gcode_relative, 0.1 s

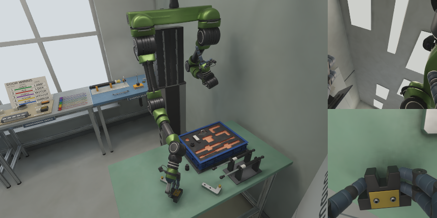R 618 -281 54, 18 -9 -98, -66 73 -19, 42, tips 0 -29 144, 12 30 146, -12 30 146. L 182 126 638, 37 -37 85, -93 -9 37, 126, tips 0 75 145, 12 -74 147, -12 -74 147. Base. Camera 1182 -465 930, -82 25 -51, 33 94 -7

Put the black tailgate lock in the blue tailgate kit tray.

T1 G91 G1 X-4.7 Y7.3 Z2.8 A-1.2 B-2.4 C3.0 S26.9
